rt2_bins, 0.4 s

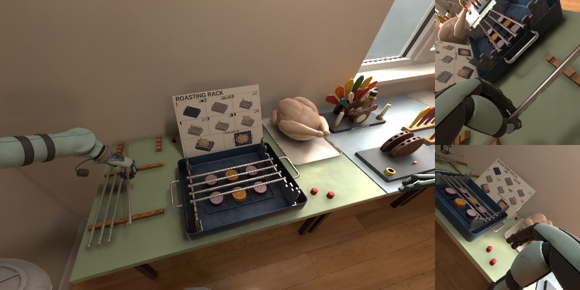R 440 -366 253, -5 19 -98, 77 64 9, 80, tips 12 -7 104, 17 85 105, 3 85 106. L 418 474 104, -9 14 -99, -59 79 16, 5, tips 13 -30 105, 18 -47 103, 4 -47 102. Base. Head 16 37. Camera 134 24 628, 70 22 -68, 27 -96 -3

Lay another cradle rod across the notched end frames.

0 128 128 128 128 128 128 3 128 128 128 128 128 128 128 128 128 160 74 144 123 121 184 255 128 128 128 128 128 128 128 128 128 128 128 128 128 128
